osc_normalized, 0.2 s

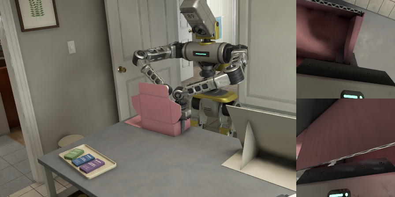R 483 -106 883, 54 -17 -83, 28 96 -1, 2. L 465 97 878, 0 0 -100, -2 100 0, 10. Base. Camera 1630 1032 1561, -67 -67 -31, -68 72 -9

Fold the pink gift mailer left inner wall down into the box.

[0.000, 0.000, 0.000, 0.000, 0.000, 0.000, 1.00, 0.000, 0.000, 0.000, 0.002, -0.002, 0.001, 0.83, 0.000, 0.000, 0.000]
